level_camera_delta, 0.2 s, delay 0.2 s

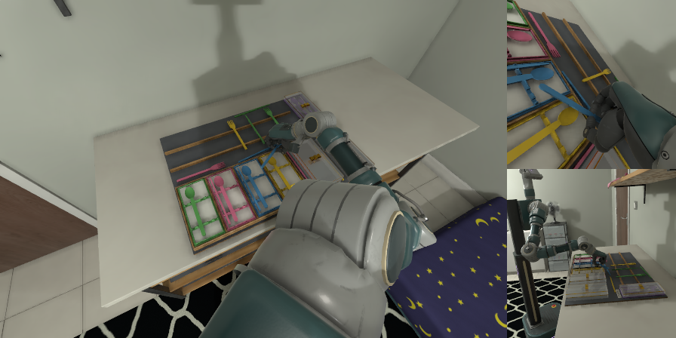R 81 595 501, -6 100 6, -81 -9 58, 0, tips 18 36 106, 19 55 108, 6 44 65, -10 42 57, -22 42 52. Base. Head -56 55. Camera 657, 0 82 57, 100 0 0

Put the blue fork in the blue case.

R483502464501463501501t501504499i500496498m500500500r499501500l500500500 B500500500 E501500
